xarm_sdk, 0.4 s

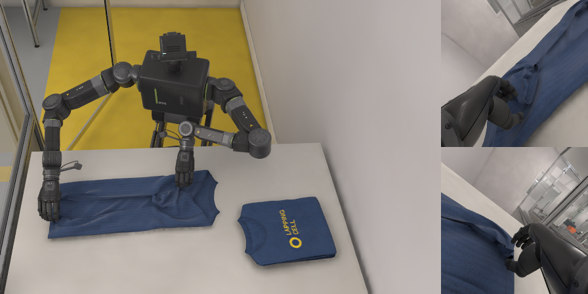R 698 -325 834, 46 13 -88, 85 23 48, 37, tips 15 21 124, 21 73 125, 4 72 125, -13 73 121, -28 73 109. L 433 112 840, 21 2 -98, -97 -9 -21, 37, tips 15 -21 124, 21 -73 125, 4 -71 125, -12 -71 122, -27 -75 110. Base. Camera 1601 350 2465, -65 -5 -76, -16 98 8
right.set_servo_cartesian([697.6, -324.5, 834.5, 151.1, -0.2, 105.3])
right.set_gripper_position(328)
right.move_thumb(15.4, 20.6, 123.8)
right.move_index(21.3, 73.1, 125.0)
right.move_middle(3.8, 72.3, 124.7)
right.move_ring(-12.5, 72.6, 121.4)
right.move_little(-28.0, 73.1, 109.4)
left.set_servo_cartesian([432.9, 112.0, 840.3, -168.0, 0.2, -84.6])
left.set_gripper_position(324)
left.move_thumb(15.0, -20.5, 123.9)
left.move_index(21.0, -72.8, 125.0)
left.move_middle(3.9, -71.4, 125.2)
left.move_ring(-12.4, -71.5, 121.6)
left.move_little(-27.5, -74.8, 109.5)
base.move(0.0, 0.0, 0.0)

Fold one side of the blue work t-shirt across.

right.set_servo_cartesian([696.8, -324.9, 837.5, 150.5, -0.1, 105.3])
right.set_gripper_position(323)
right.move_thumb(15.5, 21.1, 123.7)
right.move_index(21.3, 72.2, 125.3)
right.move_middle(3.6, 73.3, 124.6)
right.move_ring(-12.5, 73.0, 121.1)
right.move_little(-27.5, 74.5, 109.7)
left.set_servo_cartesian([432.8, 111.4, 842.8, -168.0, 0.3, -84.7])
left.set_gripper_position(325)
left.move_thumb(14.9, -20.6, 123.8)
left.move_index(21.0, -71.8, 125.0)
left.move_middle(3.8, -72.5, 125.3)
left.move_ring(-12.8, -73.3, 122.0)
left.move_little(-27.4, -74.6, 109.6)
